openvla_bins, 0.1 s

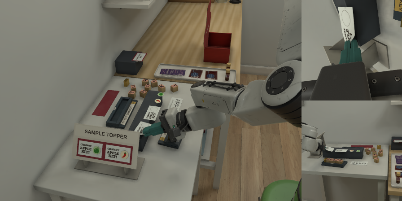R -10 104 894, -85 29 45, 44 84 30, 0. Base. Camera 700, -6 -80 -60

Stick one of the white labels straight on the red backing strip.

127 127 128 128 128 128 0 128 128 128
